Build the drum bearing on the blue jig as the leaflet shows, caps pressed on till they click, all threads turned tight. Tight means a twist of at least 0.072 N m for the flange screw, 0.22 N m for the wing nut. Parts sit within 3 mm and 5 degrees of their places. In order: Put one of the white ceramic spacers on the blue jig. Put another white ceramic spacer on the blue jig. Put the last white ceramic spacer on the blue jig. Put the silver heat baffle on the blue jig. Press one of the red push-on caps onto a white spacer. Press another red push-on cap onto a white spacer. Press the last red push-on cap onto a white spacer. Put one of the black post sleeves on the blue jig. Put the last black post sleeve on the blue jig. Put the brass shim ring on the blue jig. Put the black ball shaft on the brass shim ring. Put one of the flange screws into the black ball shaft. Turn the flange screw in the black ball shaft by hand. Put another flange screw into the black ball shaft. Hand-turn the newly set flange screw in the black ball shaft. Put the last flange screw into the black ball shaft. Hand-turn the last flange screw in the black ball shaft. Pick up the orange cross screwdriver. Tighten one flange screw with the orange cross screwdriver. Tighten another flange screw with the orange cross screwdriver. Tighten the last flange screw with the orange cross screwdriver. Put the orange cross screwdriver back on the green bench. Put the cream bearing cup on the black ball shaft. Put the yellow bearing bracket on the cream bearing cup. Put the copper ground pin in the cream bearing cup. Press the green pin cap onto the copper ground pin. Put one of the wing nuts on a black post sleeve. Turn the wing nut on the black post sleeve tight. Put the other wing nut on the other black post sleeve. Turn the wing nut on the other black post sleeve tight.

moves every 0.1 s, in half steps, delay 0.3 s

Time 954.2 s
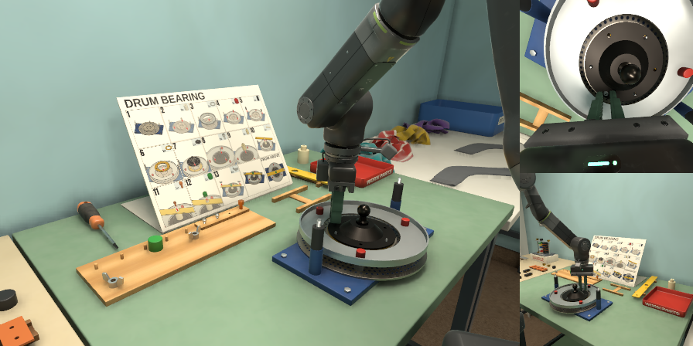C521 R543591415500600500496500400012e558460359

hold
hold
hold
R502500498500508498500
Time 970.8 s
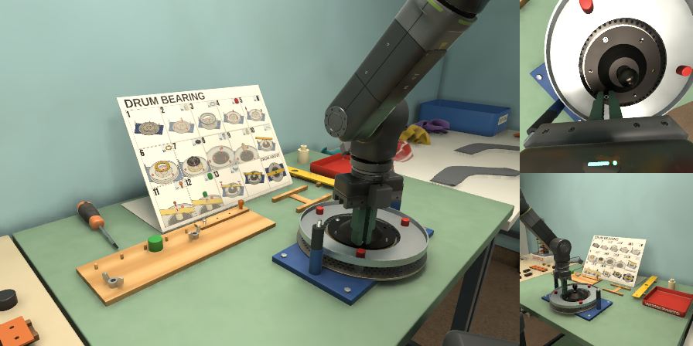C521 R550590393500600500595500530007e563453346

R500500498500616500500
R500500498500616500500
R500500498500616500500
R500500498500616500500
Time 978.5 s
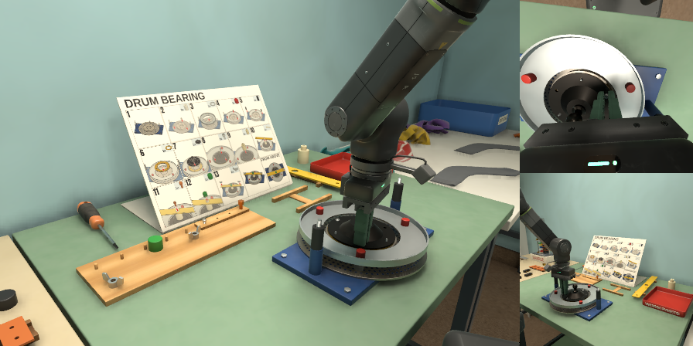C521 R550590393500600500434500425006e563453346

R500498500500614500500
R500498500500614500500
R500498500502614500500
R500498500502614500500
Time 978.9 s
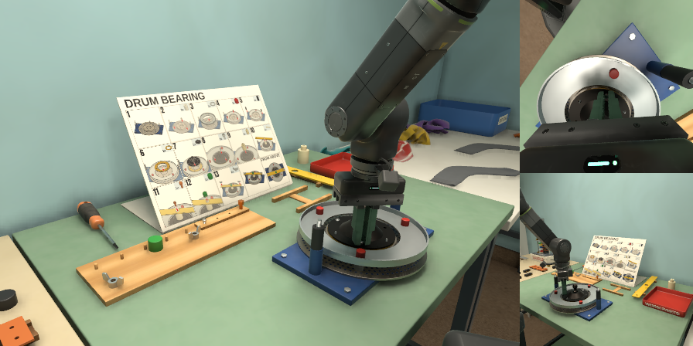C521 R550590393500600500400500502006e563453346

R500498500500614500500
R502498500500614500500
R502498500500614500500
R502498500500614498500
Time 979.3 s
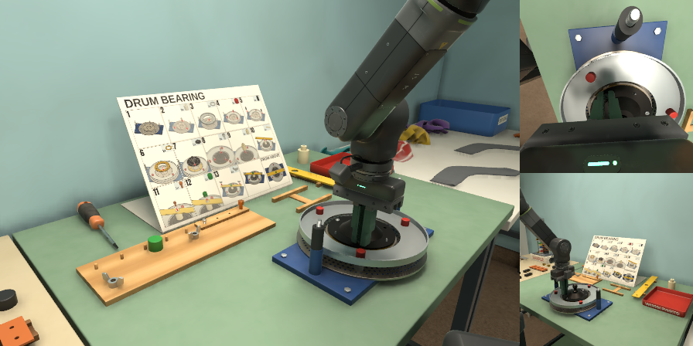C521 R550590393500600500437500578006e563453346

R502498498500614498500
R502498498502606500510
R502498498502566500505
R502498498500524500500
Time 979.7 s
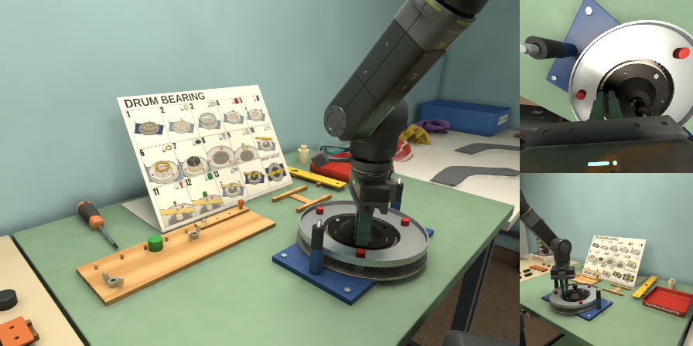C521 R550590393500600500519500598007e563453346

hold
R502500500500492498500
R502498500500450498500
R500496500500408500500
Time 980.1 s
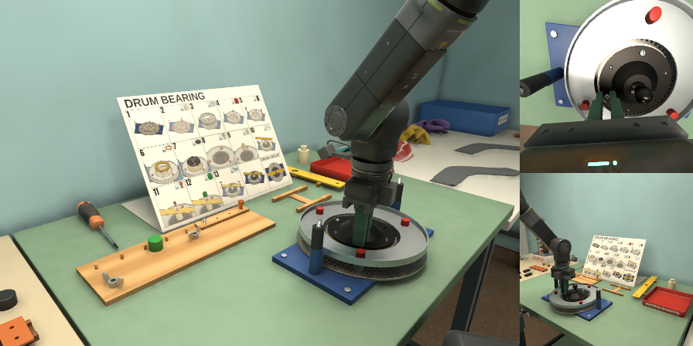C521 R550590392499600500557501582012e563453346

R500496498500388500500
R500498498500386500500
R500500498500386500500
R500500498500386500500
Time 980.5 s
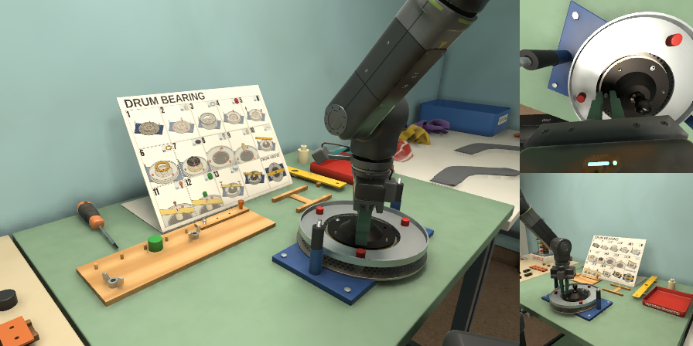C521 R550590393500600500513500599012e563452346

R500498498500386500500
R500498498500386500500
R500498498500386500500
R500500498500386500500
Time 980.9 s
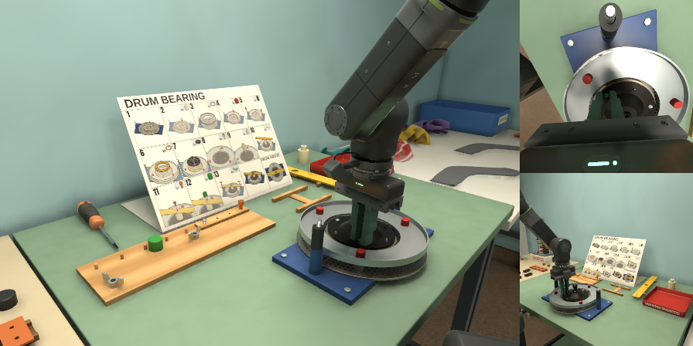C521 R550590393500600500433500574012e563452346

R500500498500384500500
R500500498500384500500
R500498498500386500500
R500498498500386500500
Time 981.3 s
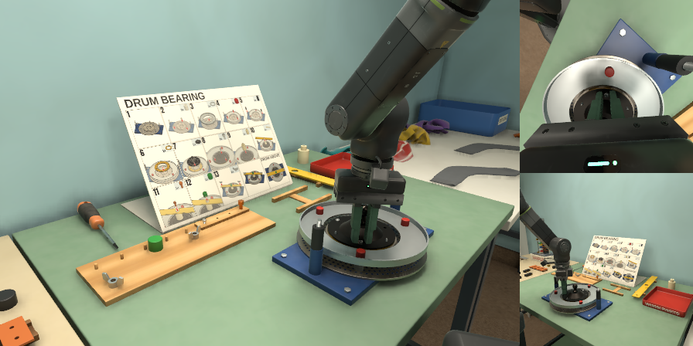C521 R550590393500600500400500496012e563452345

R500498498500386500500
R500500500500386500500
R500500500500386500500
R500500498500386500500
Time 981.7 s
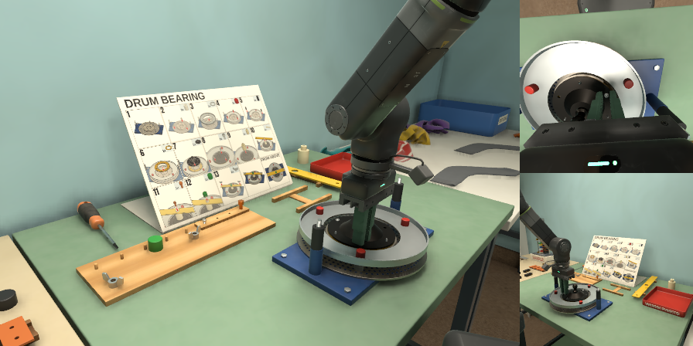C521 R550590393500600500439500421012e563452345

R500498498500386500500
R500498498500386500500
R500500498500386500500
R500502498502386500500
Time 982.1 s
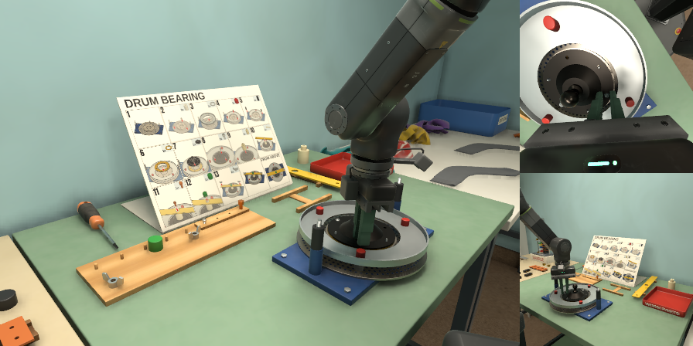C521 R550590393500600500521500402012e563452346

R500502498502386500500
R500502498500386500500
R500502498500386500500
R500500498500394500488
